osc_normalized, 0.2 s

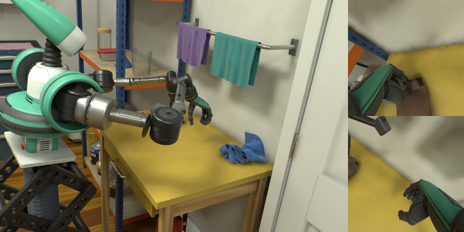R 600 -199 978, 0 0 -100, 99 -14 0, 40, tips 15 19 124, 21 74 125, 4 74 125, -12 75 122, -28 76 110. L 687 54 906, -11 -7 -99, -84 -53 13, 8, tips 15 -36 124, 21 -59 126, 4 -60 125, -12 -58 122, -28 -61 110. Base. Camera -272 -1127 1515, 58 72 -38, 80 -60 7

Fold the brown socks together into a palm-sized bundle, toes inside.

[0.000, 0.000, 0.000, 0.000, 0.000, 0.000, 0.17, 0.000, 0.000, 0.000, 0.000, 0.000, 0.000, 0.000, 0.000, 0.000, 0.000, 0.000, 0.000, 0.000, 0.000, 0.000, 0.015, 0.005, -0.004, 0.000, 0.000, 0.000, 0.64, -0.001, 0.022, 0.000, 0.000, -0.015, -0.001, 0.000, -0.013, 0.001, 0.000, -0.009, 0.000, 0.008, -0.013, 0.000, 0.000, 0.000, 0.000]
